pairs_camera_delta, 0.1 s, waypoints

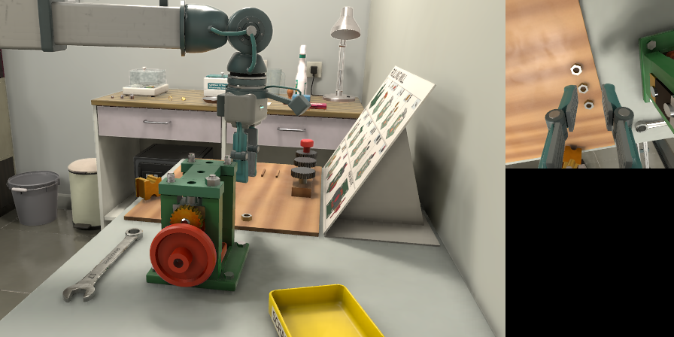R -13 3 806, -3 96 28, -36 25 -90, 27. Base. Camera 336, 3 -96 -28

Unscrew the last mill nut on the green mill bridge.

position x=-6 y=-56 z=-60 rotation rx=-0.6 ry=+22.4 rz=+6.5 | base forward=+0 left=+0 turn_left=+0.0
